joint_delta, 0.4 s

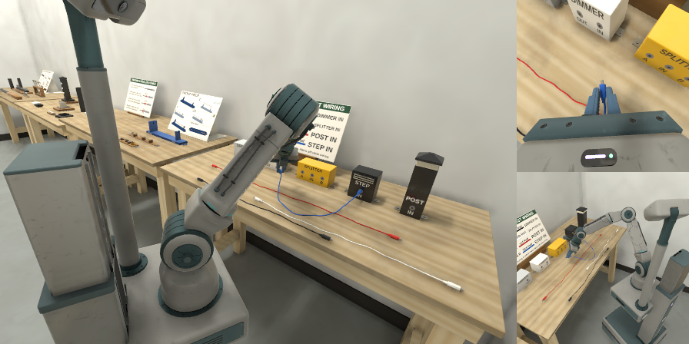R joints 13 36 61 103 -33 33 -5, 533 344 84, 22 44 -87, 89 -45 1, 12. Torso joints 417. Base. Camera -31 -499 519, 43 80 -41, 89 -45 5

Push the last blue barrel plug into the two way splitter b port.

R470461397486497470626488 B500500500
